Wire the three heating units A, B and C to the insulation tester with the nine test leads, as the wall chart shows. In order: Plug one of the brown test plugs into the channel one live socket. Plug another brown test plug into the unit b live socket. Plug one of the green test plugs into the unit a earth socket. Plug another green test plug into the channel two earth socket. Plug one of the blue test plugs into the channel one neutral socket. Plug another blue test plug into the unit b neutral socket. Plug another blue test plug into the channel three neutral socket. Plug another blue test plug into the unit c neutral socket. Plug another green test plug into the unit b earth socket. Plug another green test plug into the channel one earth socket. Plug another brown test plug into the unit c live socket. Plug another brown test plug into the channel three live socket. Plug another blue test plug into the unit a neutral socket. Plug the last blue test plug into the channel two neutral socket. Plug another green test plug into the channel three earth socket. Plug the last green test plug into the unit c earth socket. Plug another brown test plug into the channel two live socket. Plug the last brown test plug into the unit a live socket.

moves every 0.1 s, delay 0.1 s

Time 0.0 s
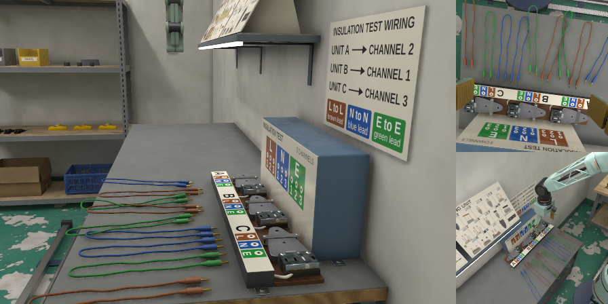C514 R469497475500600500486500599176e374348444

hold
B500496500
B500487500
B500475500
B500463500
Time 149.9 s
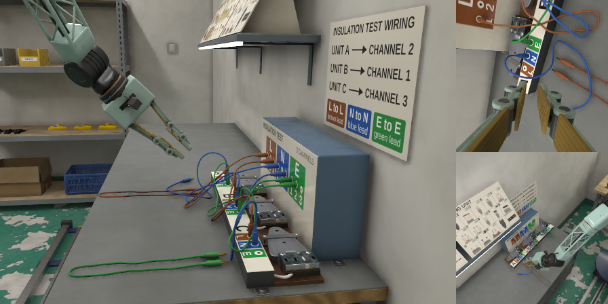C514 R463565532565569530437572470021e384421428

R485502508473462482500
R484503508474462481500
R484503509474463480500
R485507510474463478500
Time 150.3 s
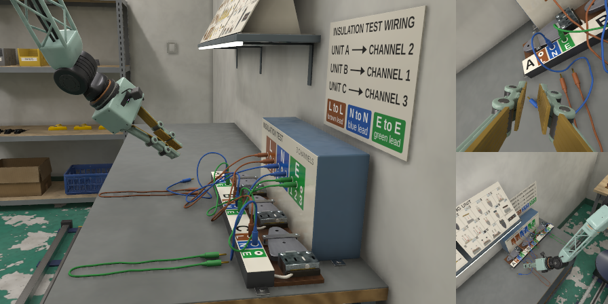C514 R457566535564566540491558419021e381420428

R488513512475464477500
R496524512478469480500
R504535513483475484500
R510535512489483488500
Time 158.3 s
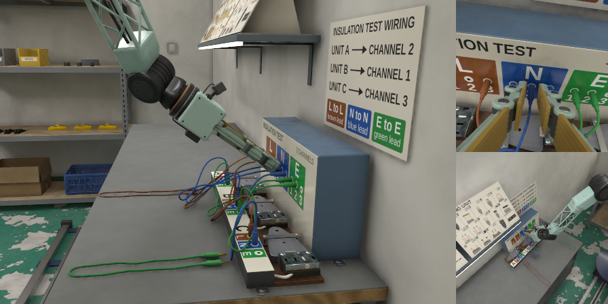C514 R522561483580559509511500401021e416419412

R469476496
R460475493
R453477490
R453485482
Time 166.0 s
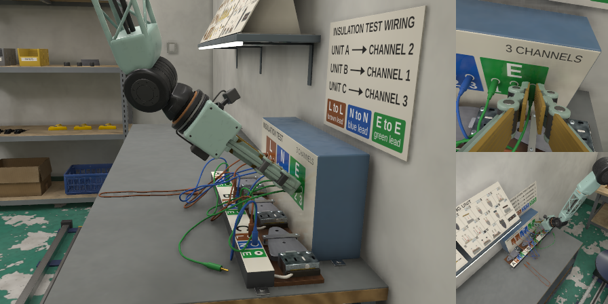C514 R529562446579560513516501401010e427407394

R499499499
hold
R499500499500500500510
R499500499500500500500
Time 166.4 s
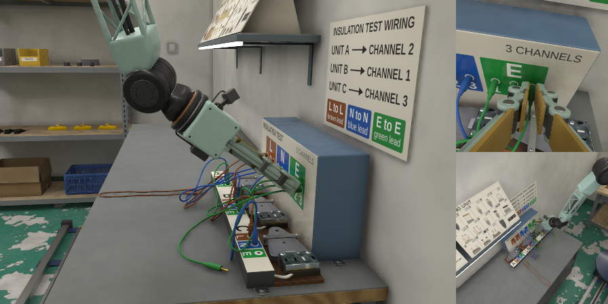C514 R529562446579559513516500401010e427407394

hold
hold
R499498500
R493492499
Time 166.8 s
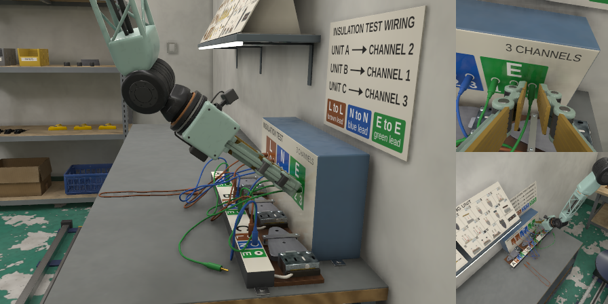C514 R529562446579559513516500401021e427407394

R486485498
R475478497
R466476496
R457476494
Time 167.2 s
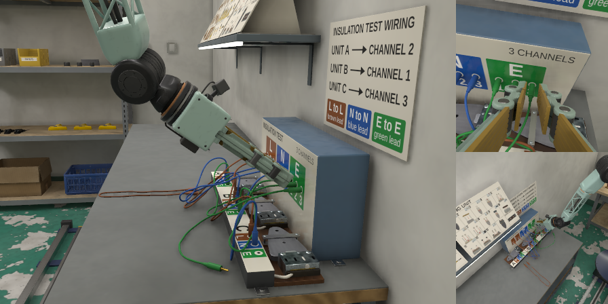C514 R523556445579559513516501401021e422401392

R453480492499503501500
R450491489499508501500
R449504487499513500500
R452518485499518500500
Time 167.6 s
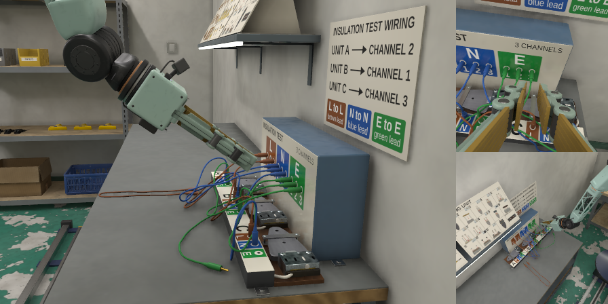C514 R502548442580559510512501401021e408390391

R455526483499522501500
R458530482498523501500
R460532482498523501500
R468537483499522501500
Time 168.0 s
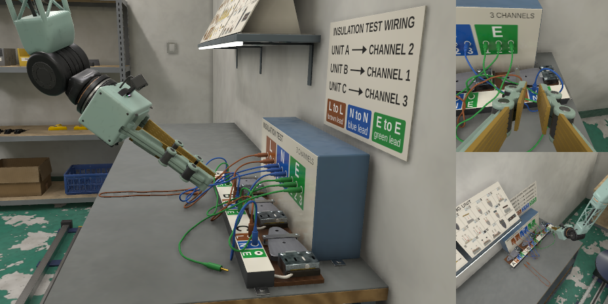C514 R483557434579560488484502401021e397397404

R480543484499520501500
R499545488499515502500
R512542492499509501500
R516532495500504501500
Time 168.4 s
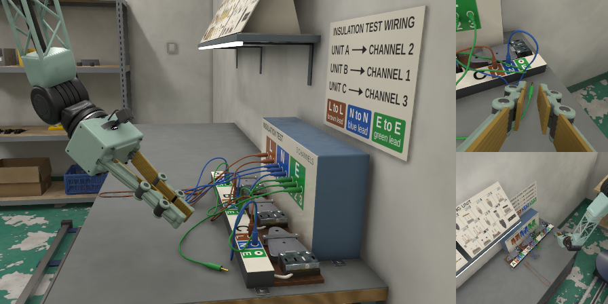C514 R474574428573560467458501409021e397413418

R513521498500501501500
R507509499
hold
hold
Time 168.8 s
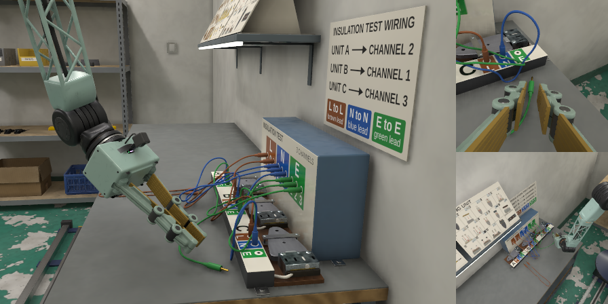C514 R480584427571560463454499411021e403422421

R500500500501500500500
hold
R501500499
R507501496
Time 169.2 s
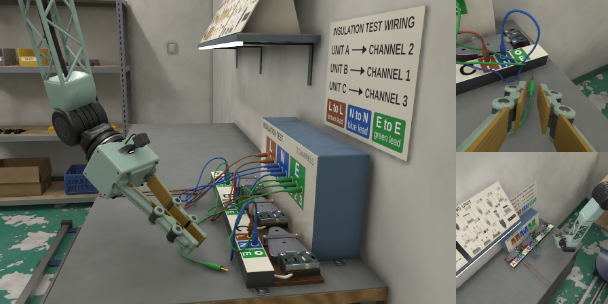C514 R480584426571560464454500411021e403422421

R514504493
R518510491
R516515492
R509515495
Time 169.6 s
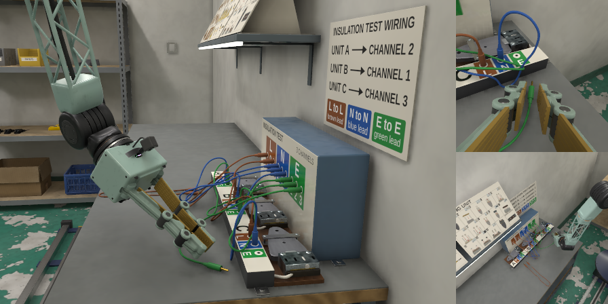C514 R485586424571561463454500411021e408424420

R503512498500500500479
R500507499
hold
hold
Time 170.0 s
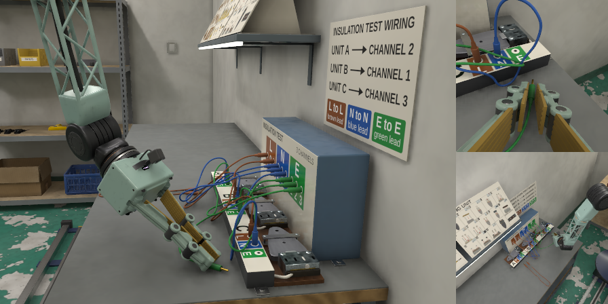C514 R488592423571560463454500411011e411428421

R500499500
R500490500501500500500
R499479499504502498500
R496473496514508495500
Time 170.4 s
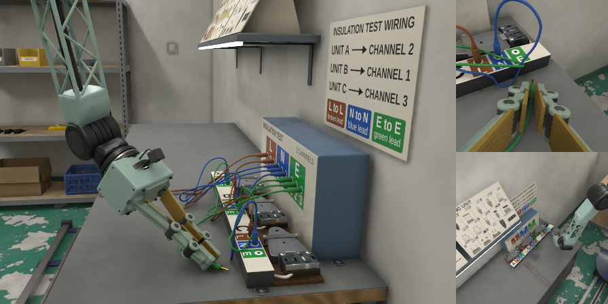C514 R488590423571560464454501411010e410427420

R495473494523514492500
R493476492527517492500
R493481493528517493500
R493484493528517493500
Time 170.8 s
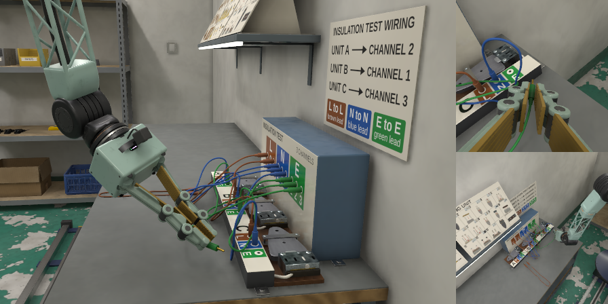C514 R485579420572563471441532425010e407413412

R493484494528518494500
R493483494527519495500
R495485494527519496500
R497486494527519497500
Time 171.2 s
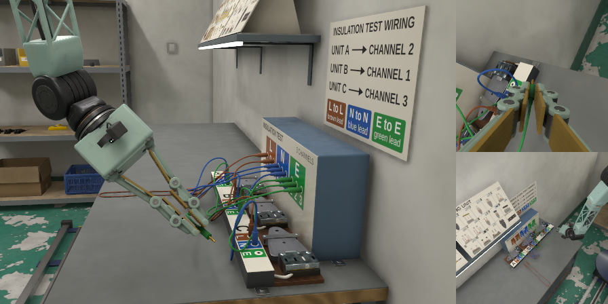C514 R482571417571567480431563464010e405402404

R498487494527519498500
R501487494528520499500
R505488495528520499500
R509491494527521500500
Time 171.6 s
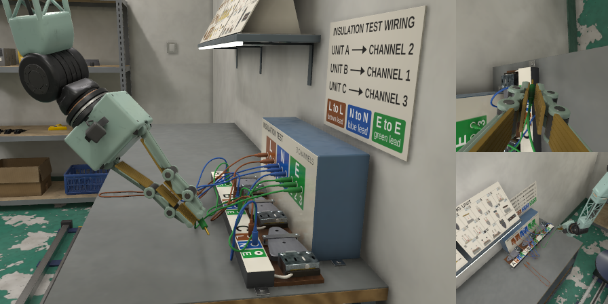C514 R481565415570571489430571514010e405392395

R511492495527521501500
R514493494527521502500
R515492494527522502500
R516492494527523503500
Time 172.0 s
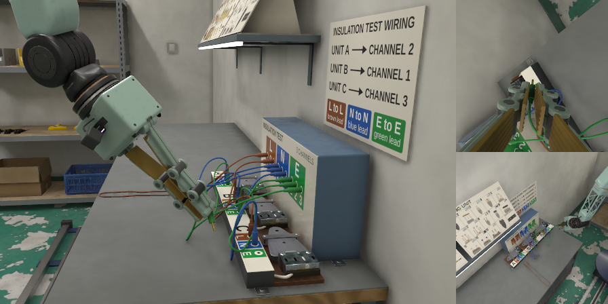C514 R486562413566575497442554561010e409386386

R517492495527524504500
R519493496527524505500
R524502496524521505500
R530514497519517504500
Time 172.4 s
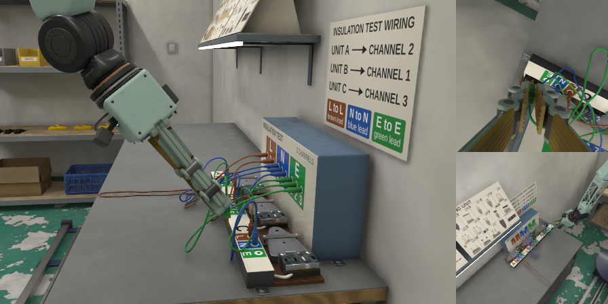C514 R494558410562578504470519593010e414382375

R531524499511510502500
R528528501505504500500
R519530503
R511528506
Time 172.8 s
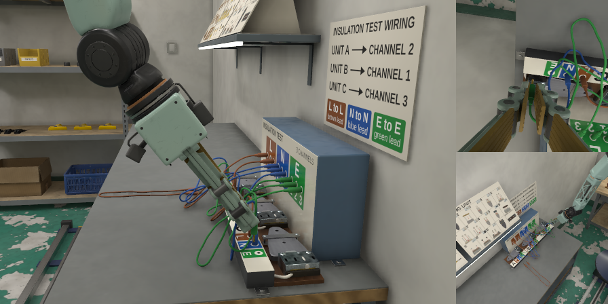C514 R506567410559580508487500599010e427389374

R503518514
R499508520
R496502521
R497500518
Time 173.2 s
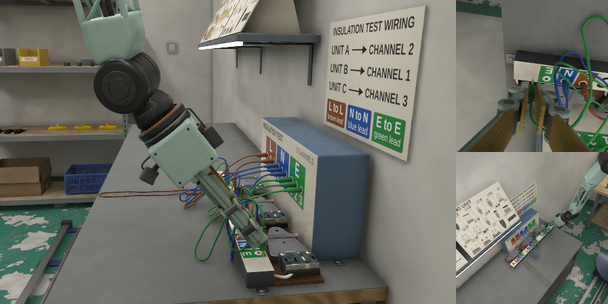C514 R509576415560580509486500599010e431397380

R499500511
R499500504
hold
hold
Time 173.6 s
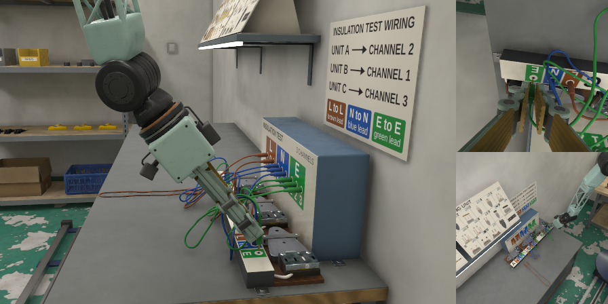C514 R508576420560580508486500599010e429398383

hold
R501499499501500501500
R501500499
R500504499
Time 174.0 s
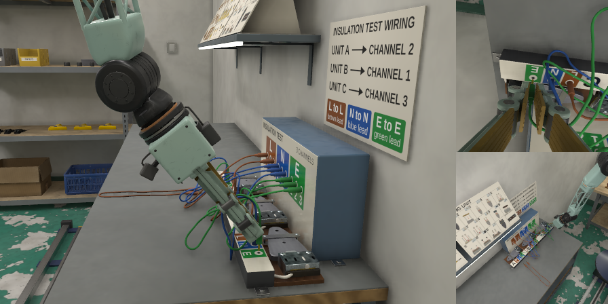C514 R508576420560580509486499599010e429398382

R500508500
R500509500
R500510500
R500512500
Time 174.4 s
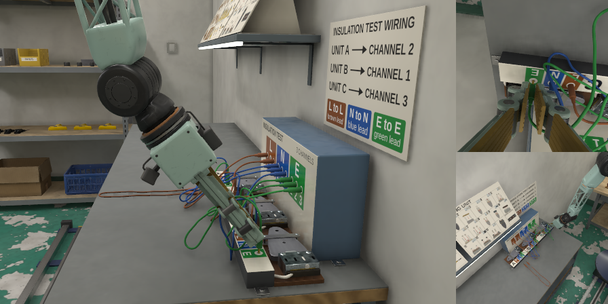C514 R509578420559580510486498599010e431399383

R501516500
R501516500500500501500
R502517500
R502513499
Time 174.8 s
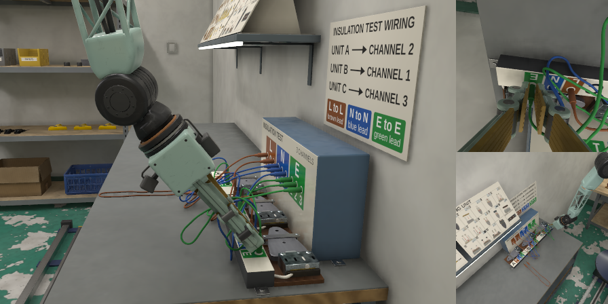C514 R509581420561579510486498599011e432402385

R502511499
R501505499
R499499499
R499497499
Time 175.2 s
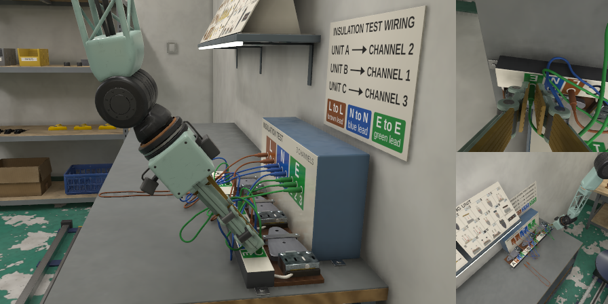C514 R509581420561579510486498599010e432402385

hold
hold
R500497499499500499510
hold
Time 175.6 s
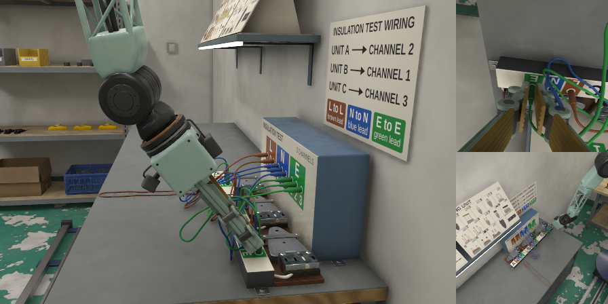C514 R508581420559580510486498599010e432402384

hold
R499499500
hold
hold
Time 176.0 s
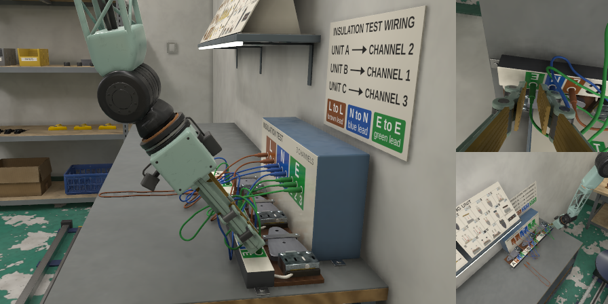C514 R508580420559580510486498599021e432401384

R496496499
R489489498
R481477497
R475466497
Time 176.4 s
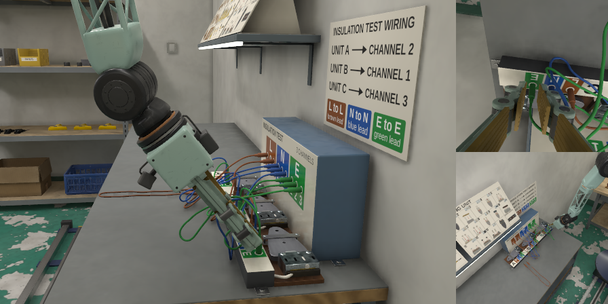C514 R506578420560580510485498599021e430399384

R470463502497496499500
R468468515490488498500
R471480527483481496500
R477494535479476494500
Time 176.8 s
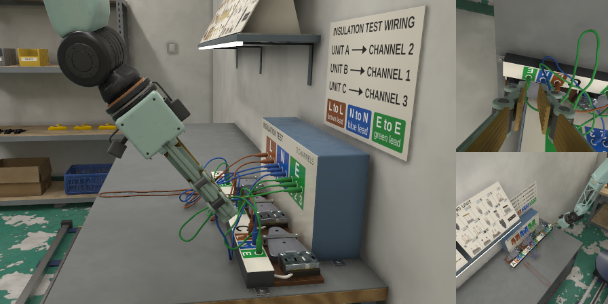C514 R494564421560579511477504597021e416386380

R482503539478474494500
R484506540477473494500
R483503540478473493500
R483504540478473493500
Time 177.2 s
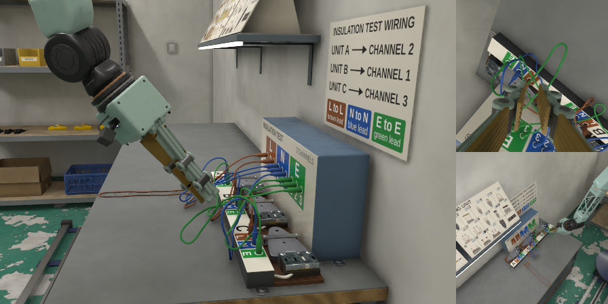C514 R485563437564577509445537575021e406389391

R484504540477473494500
R484503540477474494500
R484503540478475494500
R484503540478475494500
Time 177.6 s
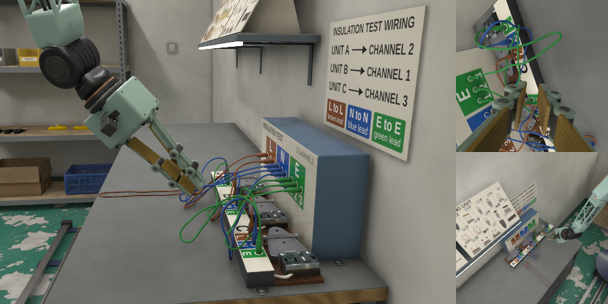C514 R478565455567574508428562531021e398396402

R485503539477475494500
R485503540477476494500
R485502539478477494500
R485503540478477494500
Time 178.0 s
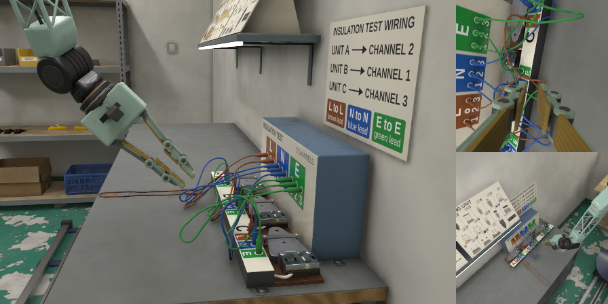C514 R471566472570571507432570480021e390403413

R484503540477477494500
R484503540477477494500
R484503540477477494500
R484503541476477494500
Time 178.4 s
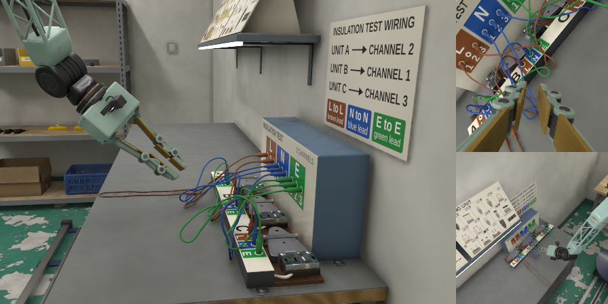C514 R463567490574567507452559436021e382411422

R484504542476478494500
R486506542476478494500
R487509542475478494500
R494517538477479494500
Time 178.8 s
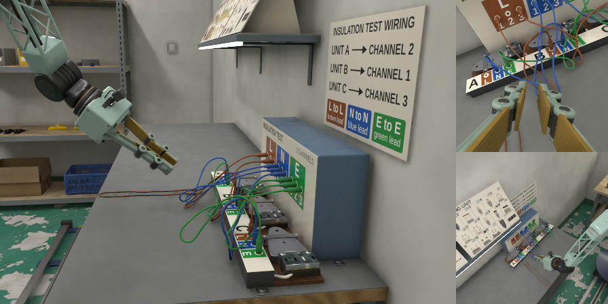C514 R456569508576564506481531407021e375423431

R505529530481482495500
R513533519488488496500
R514527509495493498500
R510515502
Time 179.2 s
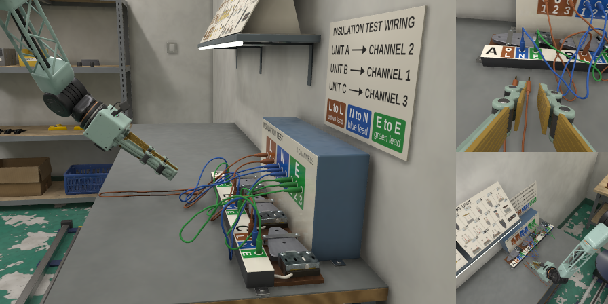C514 R457580521579561505506501400021e374440440

hold
R501500500
hold
hold
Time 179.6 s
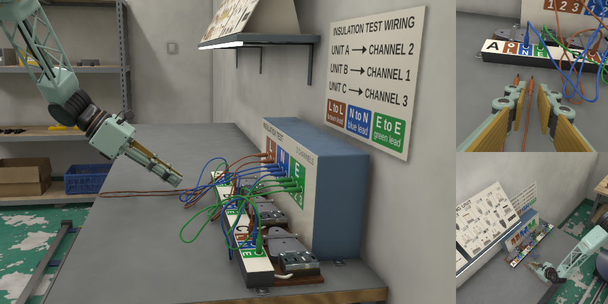C514 R459584522579561507509500400021e376443440

hold
R509502501
R517505502500500499500
R521511502500501499500
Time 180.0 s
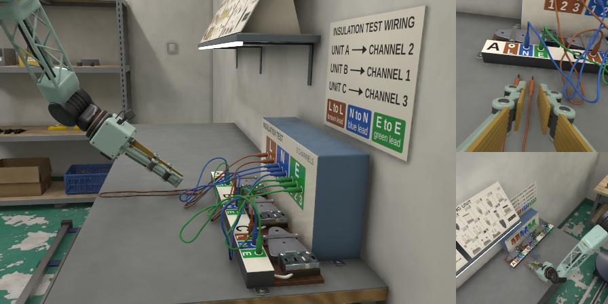C514 R460584522579561507509500400021e377443440

R517515501
R511516501
R504513501
R501507500
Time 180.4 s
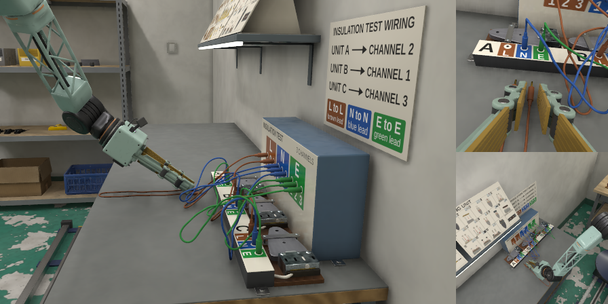C514 R468590522580560506507500400021e381450442

hold
hold
R500501500500500501480
hold
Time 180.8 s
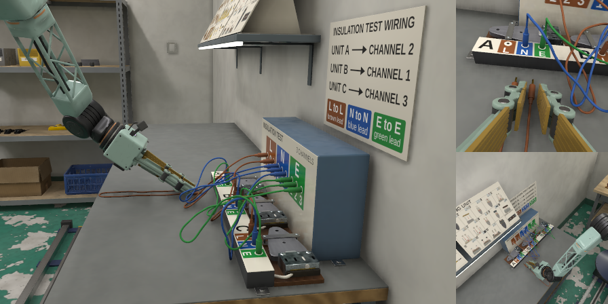C514 R468591523580560507508500400021e381451442

R500501500500500500500
hold
hold
hold
